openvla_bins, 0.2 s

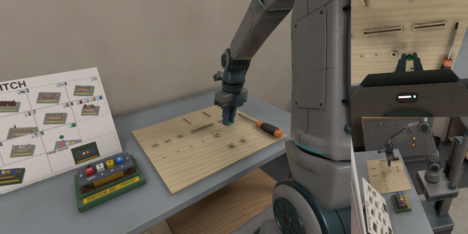R 197 14 696, 4 87 50, 88 -27 40, 18. Camera 1270, -4 -87 -49

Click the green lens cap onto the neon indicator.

108 113 108 128 128 128 0
